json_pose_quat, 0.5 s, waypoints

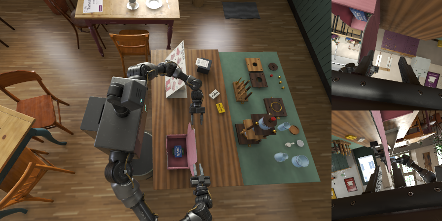R 481 -159 1081, -15 93 -34, -99 -15 3, 24. L 484 161 973, 13 -91 -41, 99 15 -3, 56. Base. Camera 249 -296 2249, -1 38 -92, 99 12 4
{"right": {"position": [0.481, -0.159, 1.081], "rotation": [0.366, -0.616, 0.540, 0.441], "gripper": 0.024}, "left": {"position": [0.484, 0.161, 0.973], "rotation": [0.407, 0.540, 0.641, -0.363], "gripper": 0.056}, "base": [0.000, 0.000, 0.000]}

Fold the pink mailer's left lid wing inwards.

{"right": {"position": [0.471, -0.097, 1.060], "rotation": [0.365, -0.616, 0.540, 0.442], "gripper": 0.000}, "left": {"position": [0.485, 0.162, 0.972], "rotation": [0.405, 0.539, 0.642, -0.365]}}
